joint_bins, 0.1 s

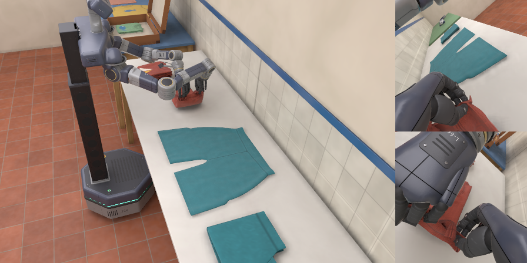R joints 38 83 -81 60 108 -83 -69, 563 -192 127, 0 -11 -99, 0 99 -11, 2, tips 17 41 123, 21 58 125, 4 58 125, -13 53 122, -28 55 110. L joints -5 64 -60 72 73 -68 -27, 442 -193 128, 0 -11 -99, 1 99 -11, 0, tips 15 -41 123, 22 -56 125, 4 -57 125, -12 -52 122, -28 -54 110. Torso joints 542. Base. Camera -56 -1881 1226, 27 74 -62, 94 -33 1

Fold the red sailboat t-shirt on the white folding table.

124 131 128 129 126 128 134 0 128 128 128 128 128 128 128 128 128 128 128 128 128 128 128 133 127 129 134 129 125 128 0 128 128 128 128 128 128 128 128 128 128 128 128 128 128 128 128 128 128 128
